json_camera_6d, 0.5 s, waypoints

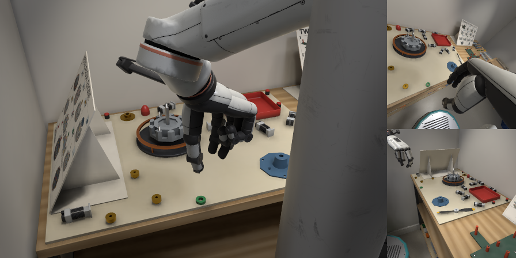R 31 52 704, -2 85 52, 60 -41 69, 46, tips 22 31 177, 33 98 178, 9 98 178, -14 57 94, -30 56 85. Base. Camera 628, -2 -86 -52
{"arm": {"position": [0.031, 0.052, 0.704], "rotation": [-0.799, -0.326, 0.505, 0.601, -0.407, 0.688], "gripper": 0.046, "thumb": [0.022, 0.031, 0.177], "index": [0.033, 0.098, 0.178], "middle": [0.009, 0.098, 0.178], "ring": [-0.014, 0.057, 0.094], "little": [-0.030, 0.056, 0.085]}, "base": [0.000, 0.000, 0.000]}

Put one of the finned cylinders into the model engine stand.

{"arm": {"position": [0.098, 0.021, 0.828], "rotation": [-0.602, -0.452, 0.659, 0.799, -0.327, 0.505], "gripper": 0.039, "thumb": [0.022, 0.036, 0.176], "index": [0.034, 0.095, 0.178], "middle": [0.009, 0.095, 0.178], "ring": [-0.014, 0.057, 0.093], "little": [-0.030, 0.056, 0.085]}, "base": [0.000, 0.000, 0.000]}
